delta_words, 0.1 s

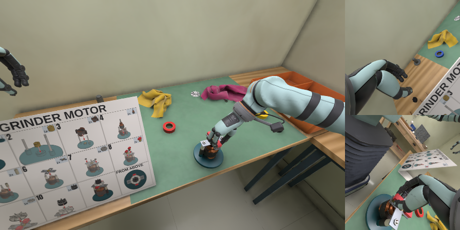R 157 388 280, -2 100 2, -96 -1 -26, 10, tips 13 27 104, 20 50 105, 5 50 105. L -344 179 276, 0 100 0, 22 0 -98, 23, tips 13 -22 104, 20 -57 105, 5 -57 106. Base. Camera 506, 1 69 73, 100 -2 0

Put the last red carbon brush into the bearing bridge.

R down 2 cw 1 close 10t501512497i499495498m500494498 L right 0 tipaway 0 close 1i500500500m500500500 B500500500
